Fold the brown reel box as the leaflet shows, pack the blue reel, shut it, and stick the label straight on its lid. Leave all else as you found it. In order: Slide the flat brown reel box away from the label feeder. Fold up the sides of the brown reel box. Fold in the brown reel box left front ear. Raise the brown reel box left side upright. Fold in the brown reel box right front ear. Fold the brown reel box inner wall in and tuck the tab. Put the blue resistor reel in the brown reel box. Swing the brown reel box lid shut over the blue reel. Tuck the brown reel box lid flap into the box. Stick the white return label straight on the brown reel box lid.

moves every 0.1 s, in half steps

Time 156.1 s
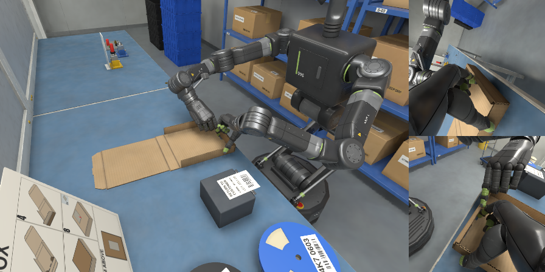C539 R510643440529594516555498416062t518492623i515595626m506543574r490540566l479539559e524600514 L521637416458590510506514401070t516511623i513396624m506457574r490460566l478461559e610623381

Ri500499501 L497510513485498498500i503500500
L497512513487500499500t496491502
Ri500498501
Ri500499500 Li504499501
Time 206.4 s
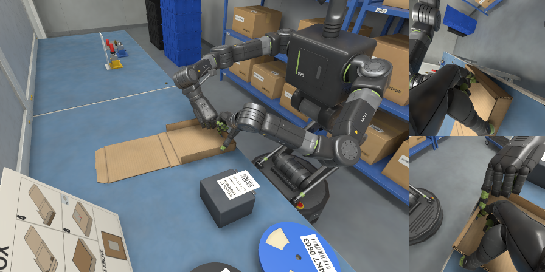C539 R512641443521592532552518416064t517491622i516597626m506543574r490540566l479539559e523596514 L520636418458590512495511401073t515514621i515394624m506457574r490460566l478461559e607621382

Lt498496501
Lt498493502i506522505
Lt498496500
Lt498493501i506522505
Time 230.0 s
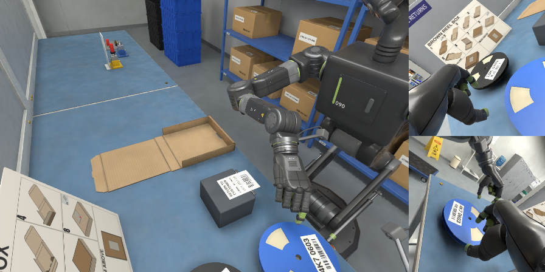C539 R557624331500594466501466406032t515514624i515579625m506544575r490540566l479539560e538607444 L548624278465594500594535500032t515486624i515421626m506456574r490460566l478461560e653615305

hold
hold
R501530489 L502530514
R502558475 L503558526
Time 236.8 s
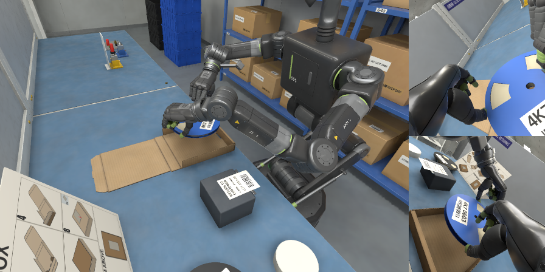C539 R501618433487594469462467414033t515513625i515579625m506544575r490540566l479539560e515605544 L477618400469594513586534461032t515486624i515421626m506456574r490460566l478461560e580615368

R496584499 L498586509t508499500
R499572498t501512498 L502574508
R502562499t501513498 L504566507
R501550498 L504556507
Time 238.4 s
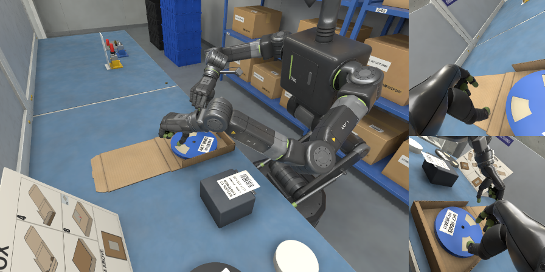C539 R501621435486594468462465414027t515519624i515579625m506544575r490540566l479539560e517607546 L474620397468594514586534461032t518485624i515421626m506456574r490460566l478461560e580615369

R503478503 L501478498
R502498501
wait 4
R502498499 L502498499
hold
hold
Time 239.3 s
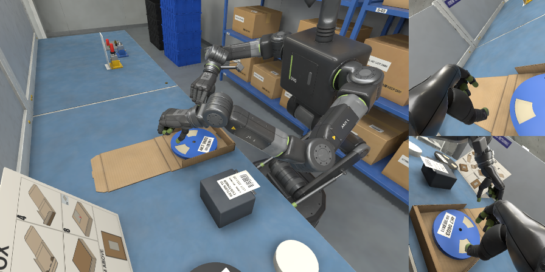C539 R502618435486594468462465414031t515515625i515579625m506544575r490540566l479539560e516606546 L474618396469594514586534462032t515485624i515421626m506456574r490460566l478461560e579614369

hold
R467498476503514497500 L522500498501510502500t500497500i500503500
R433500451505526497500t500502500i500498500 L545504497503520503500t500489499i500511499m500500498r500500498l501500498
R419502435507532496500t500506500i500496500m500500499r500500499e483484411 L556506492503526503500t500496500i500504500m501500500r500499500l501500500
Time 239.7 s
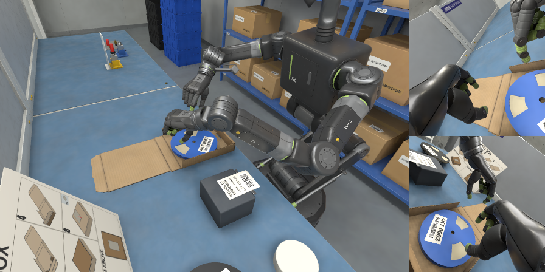C539 R495618430485595471454468417031t515515625i515579625m506544575r490540566l479539560e515605539 L478618396469593516583535456026t515482624i515425625m506456574r490460566l479461559e582615367

R419504436507534496500t500502500i500498500e489480410 L556506493503528503500t501488498i501512498m500500499r500500499l500500499
R416502439507534494500e493478405 L555504496503528503500t500501500i499500500m500500501r500500501l500500501
R416502441507534494500t500501500i500498500e499478401 L555506496503526503500t500495499i500507499m499500500r500500499l500500499
R416502439507536496500t500506499i500495499e505474395 L555506496503526503500t501485497i502515496m500500498r500499498l500499498
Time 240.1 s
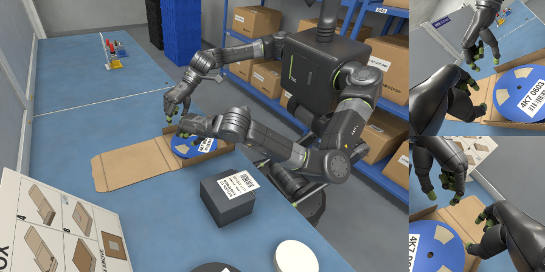C539 R475620417484597481433476430026t515518625i515576625m506544574r490540566l479539560e513601521 L491620395470592525571539441015t516475623i515433625m506457574r490460565l479461559e589619363

R416502439508534498500t500501500i500498500e514468389 L555506496505528503500t500498501i500502501m500500501r500500501l500500501
R421502442505532497500e522466389 L551504497505526503500t500496500i500503500m500500501r500500501l500500501
R426500447505530497500t500498500m500500501r500500501e532462386 L547504498503524503500t499507502i498492502
R447500462504522499500 L535504499501518502500
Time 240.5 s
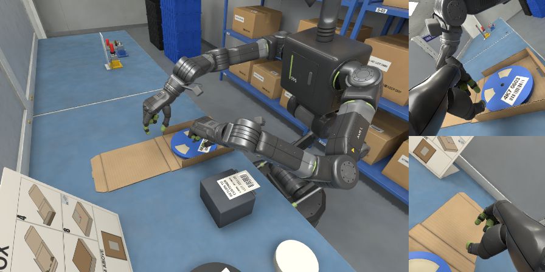C539 R459621405485598489418481445024t515519624i515575625m506543574r490540566l479539560e517594498 L501622394473591532558542430010t516471624i516436625m506457574r490460566l478461559e595621361

R475498484502512501500
hold
hold
hold
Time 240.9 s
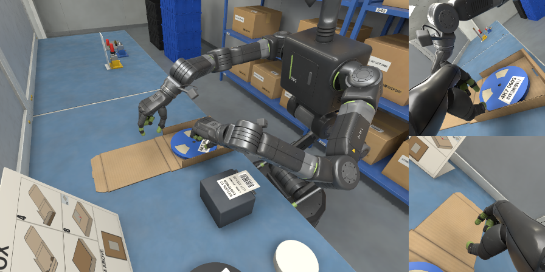C539 R458621404484598491417481448024t515519624i515575625m506543575r490540566l479539560e519591493 L502622394473591533557542429014t515474624i515433625m506457574r490460566l478461559e595622361

hold
hold
R501496504 L501498504
R502496508 L502498508 B501500501
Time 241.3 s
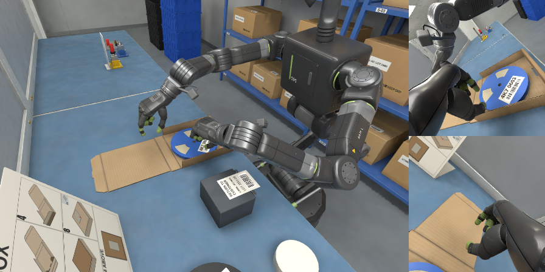C539 R458621404484598491417481448024t515519624i515575625m506543575r490540566l479539560e519592493 L502622394473591533557542429014t515474624i515433625m506457574r490460566l478461559e595622361

R502496514 L501498512500502500500 B502500503
R501498518498502501500 L500498516 B503501505
R500498523500504500500 L499498519500504500500 B504501507
R501498529500504500500 L499496521 B505501508
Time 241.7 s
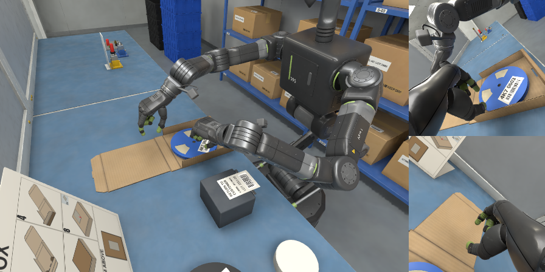C539 R458621404483598490417481448024t515519624i515575625m506543575r490540566l479539560e517593494 L502622394474591533556542429014t515474624i515433625m506457574r490460566l478461559e595622360

R502498532500504500500 L498496525500504500500 B506501510
R498498540500504500500 L498496532500504500500 B507502511
R501498541500504500500 L498498533500506500500 B508502513
R502498545500506500500 L499498535500506500500 B508502514
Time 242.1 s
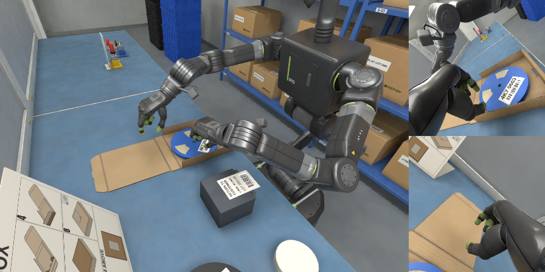C539 R457621404483598490417480448024t515519624i515575625m506543575r490540566l479539560e511594496 L501622394474591533557542429014t515474624i515433625m506457574r490460566l478461559e594623359

R501498549499508498500 L498498540500506500500e487498505 B509502516
R500496556499508498500 L497496544500506500500 B510502517
R501498558500506500500e486504549 L498496546500508500500 B511503518
R500498562500508500500 L497498550500508500500 B511503519
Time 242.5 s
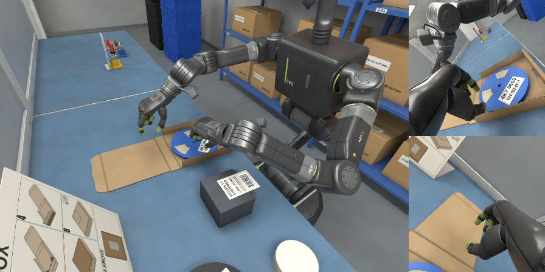C539 R457621404483598490417480448024t515519624i515575625m506543575r490540566l479539560e504597498 L501622394474591533557542429014t515474624i515433625m506457574r490460566l478461559e594623357

R500498564500508500500 L497498552500508500500 B512503520
R503498565502508499500 L499498552500508500500 B513503521
R502496570502508499500 L498496556500510500500 B514503523
R500500572500510500500 L496498557500510500500 B513503523
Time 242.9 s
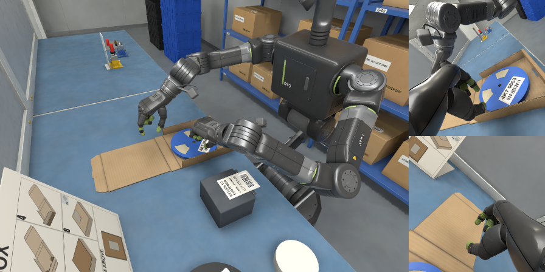C539 R457620404483598490417480448024t515519624i515575625m506543575r490540566l479539560e496598499 L501622394474591533557542429014t515474624i515433625m506457574r490460566l478461559e593623355

R501500574500510500500 L497498561500510500500 B514503524
R501496576500510500500e494500564 L498498563500510500500 B514504524
R501496576501510498500 L497498559501510502500 B515504525
R502498578501510498500 L497498561501510502500 B515504525
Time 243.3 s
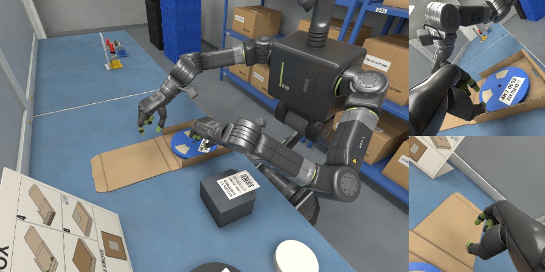C539 R457620405483598490417481448024t515519624i515575625m506543575r490540566l479539560e488599499 L501622394474591533556542429014t515474624i515433625m506457574r490460566l478461559e593624353

R502498578500510500500 L498498563500510500500 B515504526
R500498579500510500500 L496498565500510500500 B515504526
R502498580502510499500 L498496563500510500500 B516503526
R502498580502510499500 L498496563500510500500 B516503526
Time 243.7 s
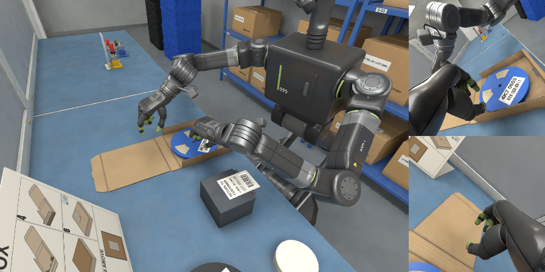C539 R457620405483598490417480448024t515519624i515575625m506543575r490540566l479539560e481600499 L501622394474591533557542429014t515474624i515433625m506457574r490460566l478461559e592625351

R502498578500512500500 L497498561500510500500 B515504525
R502498578500512500500e503492567 L498498563500512500500 B515504525
R503496576500510500500 L500496562501512502500 B515504525
R503498574502510499500 L499498560500510500500 B514504525
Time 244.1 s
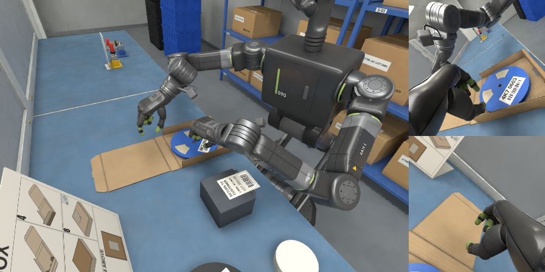C539 R457621405483598489417480448024t515519624i515575625m506543575r490540566l479539560e475599499 L501622395474591533556542429014t515474624i515433625m506457574r490460566l478461559e591626348

R502496572502510499500 L499498558500508500500 B514504525
R504496571502508499500 L500498556500508500500 B514503524
R502498570500508500500 L498498554501510502500 B514503522
R501498566500510500500 L497498552501510502500 B513503522
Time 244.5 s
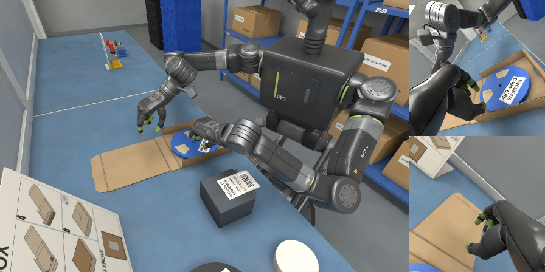C539 R456621405483598490417480448024t515519624i515575625m506543575r490540566l479539560e471598498 L501622394474591533556542429014t515474624i515433625m506457574r490460566l478461559e590627346

R502498562502510499500 L499498550500508500500 B512503521
R503496559502508499500 L500496548500508500500 B512503520
R503496557500506500500 L499496544500508500500 B511503518
R502498555500506500500 L499498544500508500500 B511502518
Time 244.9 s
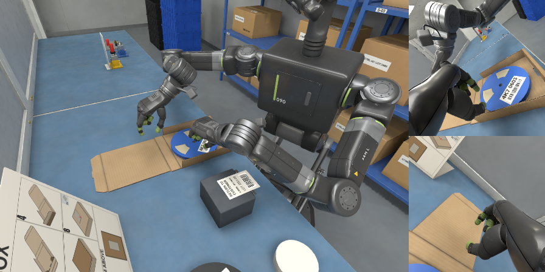C539 R457621404483598490417480448024t515519624i515575625m506543575r490540566l479539560e469595498 L501622394474591533557542429014t515474624i515433625m506457574r490460566l478461559e590627344

R503498549500506500500 L500498539502506499500 B510502517
R502498545500506500500 L499496535502506501500 B509502515
R502498541500506500500 L500498531500506500500 B508502513
R503496536500506500500 L502498531 B507502512
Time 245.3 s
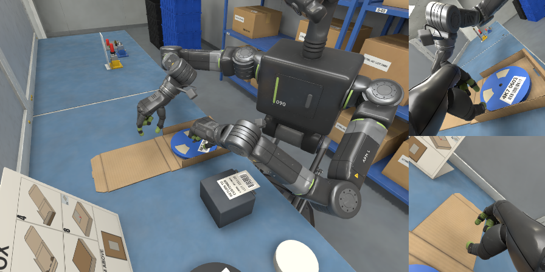C539 R456621404483598490417480448024t515519624i515575625m506543575r490540566l479539560e468592498 L501622394474591533557542429014t515474624i515433625m506457574r490460566l478461559e589627343

R502496532 L501498527500504500500 B506501510
R503498526502504499500 L501498520 B505501509
R502498522 L501496518501502502500 B504501507
R502498516500502500500 L502498514500502500500 B503501506
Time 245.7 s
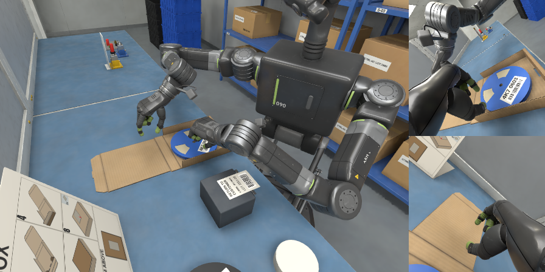C539 R456621404483598490417481448024t515519624i515575625m506543575r490540566l479539560e467589498 L500622394473591533557542430014t515474624i515433625m506457574r490460566l478461559e589628342

R503496512500502500500 L503498510500502500500 B503501504
R502496508 L502498506
B501500501
R502496501
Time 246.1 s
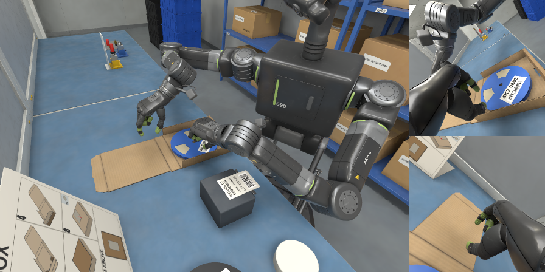C539 R456621404484598490417481448024t515519624i515575625m506543575r490540566l479539560e467589498 L500622393474591533557542429014t515474624i515433625m506457574r490460566l478461559e589628342

hold
hold
hold
Le500492494
Le508472475
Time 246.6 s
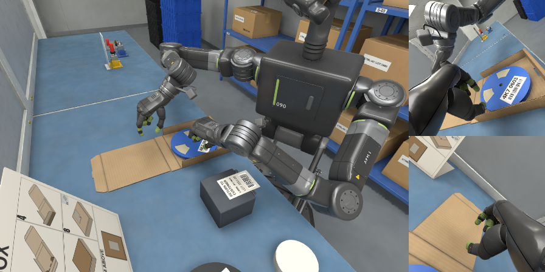C539 R456621404484598490417481448024t515519624i515575625m506543575r490540566l479539560e467589498 L500622394474591533557542429014t515474624i515433625m506457574r490460566l478461559e589627342

Le514450457
Le514438453
L502498501e514434457
Le511432462
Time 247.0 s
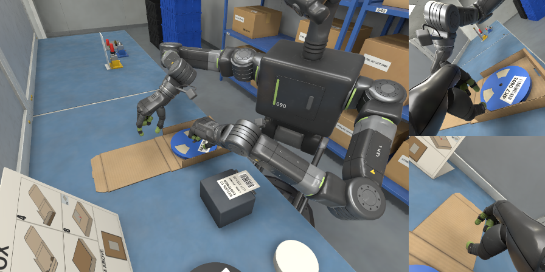C539 R456621404484598490417481448024t515519624i515575625m506543575r490540566l479539560e467588498 L500622394474591533557542429014t515474624i515433625m506457574r490460566l478461559e592616333

Le508432467
Le505452478
hold
hold
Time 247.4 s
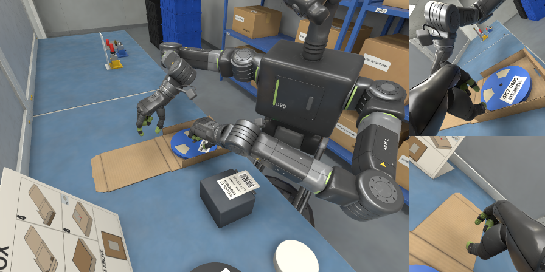C539 R456621404484598490417481448024t515519624i515575625m506543575r490540566l479539560e467589498 L500622394474591533557542430014t515474624i515433625m506457574r490460566l478461559e593606328

R471506477504500493500 L508528500
R442514451507500488500 L513556501
R425520435510500483500 L510568499500502500500
R423518435510500485500 L506554500
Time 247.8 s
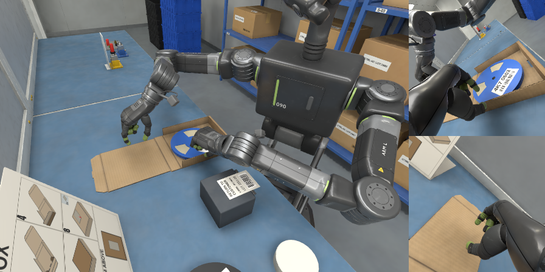C539 R445624394493600496415492447024t515519624i515575625m506543575r490540566l479539560e464593489 L502632394474591533557542429014t515474624i515433625m506457574r490460566l478461559e596612329

R424518437510500485500 L504548501e508524508
R426518439509500485500 L505542503e506520507
R426518439509500485500 L504526501e503514505
R424520437510500485500 Lt500497500i500502500e501508502
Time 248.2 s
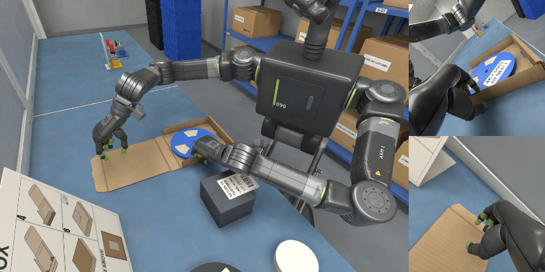C539 R429628382505600503415506447024t515519624i515575625m506543575r490540566l479539560e461597472 L502640394474591533556542429014t515474624i515433625m506457574r490460566l478461559e597616330

R424518437510500485500 L502498499t500495500i500504500
R428518440509500485500 Lt500495500
R457510462504500493500 L502498501t500495500i500504500
Lt500496500i501504500
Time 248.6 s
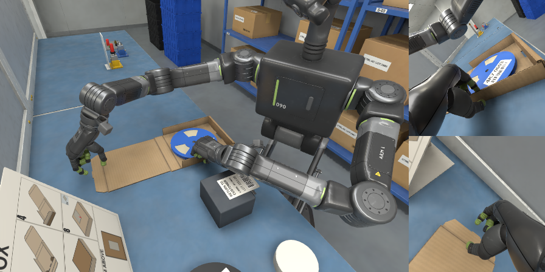C539 R418632372514599508417516447024t515519624i515575625m506543575r490540566l479539560e461598453 L502640394474591533556542429005t515468624i515438625m506457574r490460566l478461559e597616330

Lt500496500i501504500
Lt499496500i500504500
Lt500496500i500504500
Lt500495500i500504500
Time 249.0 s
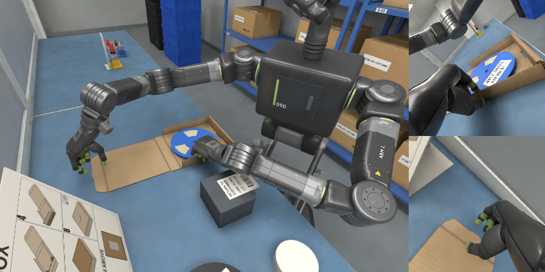C539 R418632372513599508416515447024t515519624i515575625m506543575r490540566l479539560e461598453 L502640394474591533556542429000t515463624i516442625m506457574r490460566l478461559e597616330

Lt500495500i500504500
R502496499 Lt500495500i501504500
Lt500497499i500503499
Lt501491496i502509496m500500498r500500498l501500499
Lt502485493i503515493m500500497r500500497l501500497
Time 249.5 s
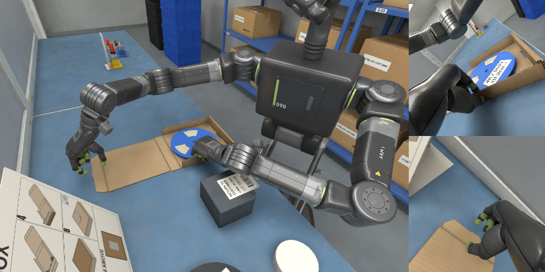C539 R418632372513599508416515447024t515519624i515575625m506543575r490540566l479539560e461598453 L502640394474591533556542429000t515460624i517445625m506456573r490460565l479461559e597616330

Lt502484493i503516493m500500497
Lm500500497r500500497l501500497
R504496501 L504494499m500500497r500500497
Lm500500497l500500498
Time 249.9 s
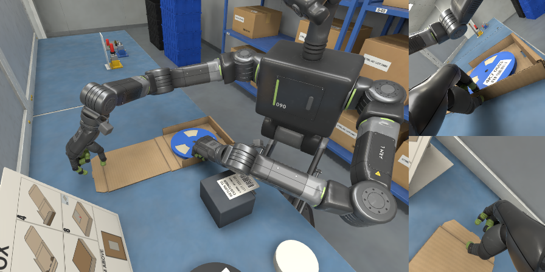C539 R418632372513599508416515447024t515519624i515575625m506543575r490540566l479539560e461598453 L502640394474591533556542429000t515459623i517446625m506456569r490460561l479461555e597616330

Lm500500497r500500497l500500498
hold
R502496499 Lm500500497r500499497l500499498
hold
L501490502498500499500m500500497l500499498
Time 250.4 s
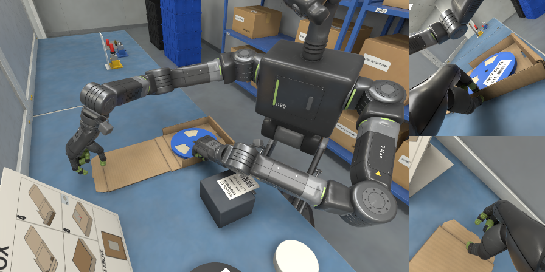C539 R418632372513599508416515447024t515519624i515575625m506543575r490540566l479539560e461598453 L502640394474591533556542429000t515459623i517446625m506456565r491459558l479460552e597616330

L499478504492500494500m500499498r499499499l500499499
L498466507487500491500
L498462509487500489500
L498462509487500489500t503485494r500499499l500499499
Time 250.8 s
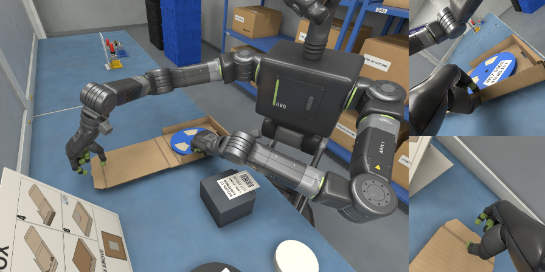C539 R418631372513599508416515447024t515519624i515575625m506543575r490540566l479539560e461598453 L501635394479594526559533426000t515459623i517446625m506455563r490458557l478459551e593609329

L498462509487500489500
L500468506488500493500
R504496501 L501482504
hold
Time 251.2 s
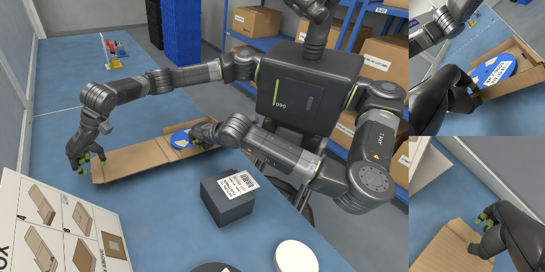C539 R418631372513599508416515447024t515519624i515575625m506543575r490540566l479539560e461598453 L501629395485597519560524424000t515459623i517446625m506455563r490458556l478458551e588601330

hold
hold
R499508496508500490500
R497518495513500480500
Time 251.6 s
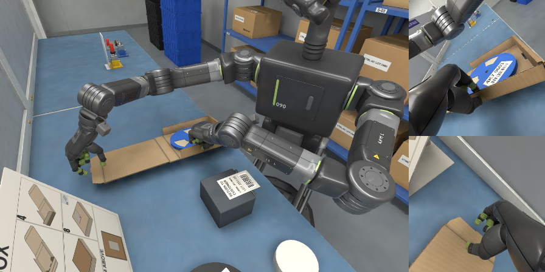C539 R418633372518598511417521448024t515519624i515575625m506543575r490540566l479539560e461598451 L501629395485597519560524424000t515459623i517446625m506455563r490458556l478458551e588601330

R498524492516498475500
R497526495514498476500
R497526497515498477500
R499524498515498477500
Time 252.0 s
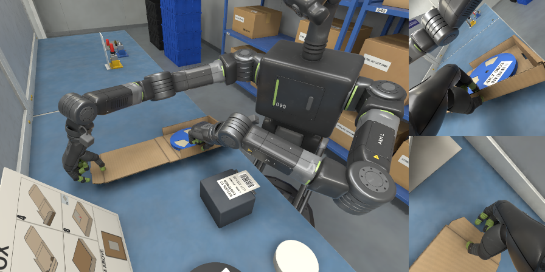C539 R417638371532592520422538450024t515519624i515575625m506543575r490540566l479539560e463596439 L501630395485597519560524424000t515459623i517446625m506455563r490458556l478458551e588601330

R502512499511500487500
R504502501
R512498505500500500500 Lt504485494m500500499r500499500
R520498511
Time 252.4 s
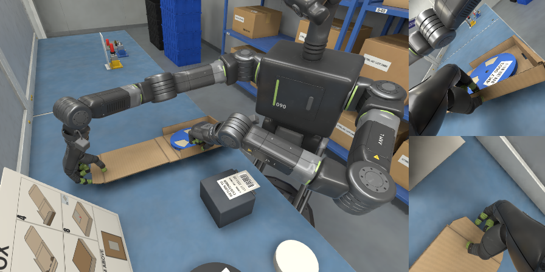C539 R418640372538589525425546452024t515519624i515575625m506543575r490540566l479539560e465594433 L501630395485597519560524424000t515459623i517446625m506455563r490457556l478458551e588601330

R526498512
R524496512e491506529
R519498508
hold
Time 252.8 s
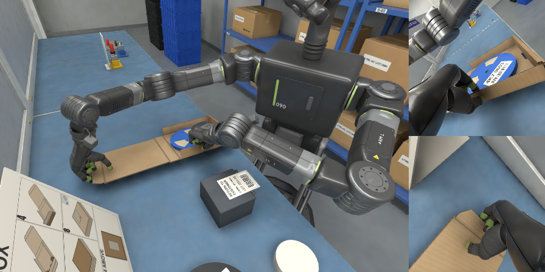C539 R422640373538589524425545451024t515519624i515575625m506543575r490540566l479539560e463596440 L501630395485597519560524424000t515459624i517446625m506455562r490457556l478458551e588601330

hold
hold
R505494503494500510500 L504502499502500501500
R507492504489500520500 L506510498505500505500e510512497
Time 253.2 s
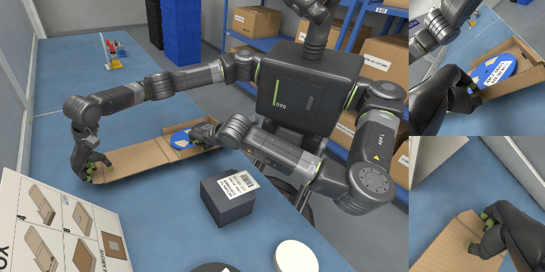C539 R422640373535591522423541450025t515519624i515575625m506543575r490540566l479539560e463597441 L501630395484597520560526424000t515459624i517446625m506455562r490457556l478458551e589601330

R508494506486502524500t501500501 L505514497508500506500
R509494504484502525500 L505516497508500506500
R510496506484502525500 L505514497508500506500
R512496505482500525500i500497500 L505514497508498506500
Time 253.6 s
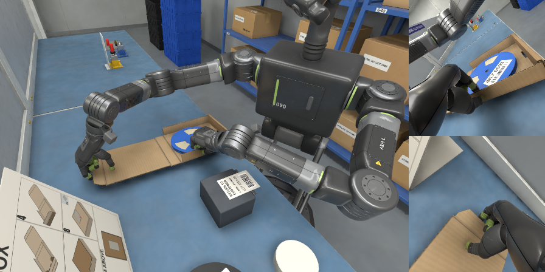C539 R422639374518598512417522448026t515519625i515577626m506543575r490540566l479539560e461600453 L502634395480595525559532426000t516459624i517446625m506455562r490457556l478458551e592606329

R512498505482500527500 L503514497508498506500
R514500507483500529500i500495499 L503514497508500506500
R514502507482500527500t501501499i500494499 L503514495508500506500
R515504509482500527500i500493499 L505514495508500506500
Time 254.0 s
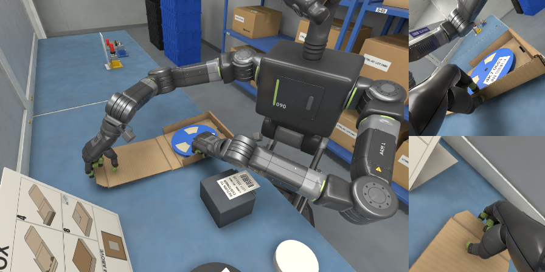C539 R423639375502600501415502447027t515519625i515578626m506543575r490540566l479539560e461602464 L502637394477593529558538428000t516459624i517446625m506455562r490457556l478458551e595612329

R517504508482500527500t501503499i500496499 L505514495506500507500
R519504508484500527500i500497500m500500499r500500499l500500499 L503512497505500505500
R523504508484500525500m500500498r500500498 L501508498
R526502512487500520500t501500501i501497500 L501500498502500501500
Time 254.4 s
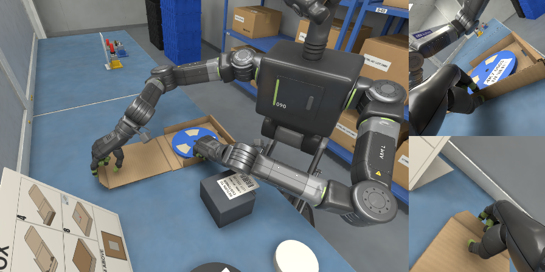C539 R426640376482598489417479448023t514524623i514581626m506544573r490540565l478539559e462604472 L502640394474591533556542429000t516459624i517446625m506455562r490457556l478458551e597616330

R530502513 L499498498
R533502514501500498500
R530504513510500483500
R525504510518500473500
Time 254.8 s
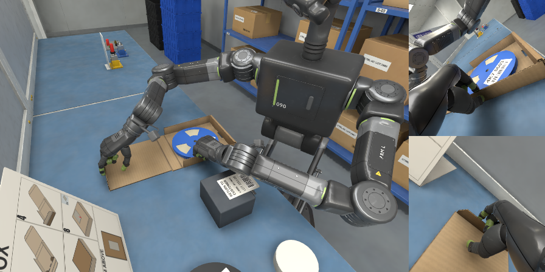C539 R431641379486599491416484448027t515522625i515584626m506543573r490540565l478539559e462604476 L503640394474591534556542429000t516459624i517446625m506455562r490457556l478458551e598617330

R519506508519500470500l501500499e493488475
R514510505520498472500
R509512504520498472500
R509514502518498473500
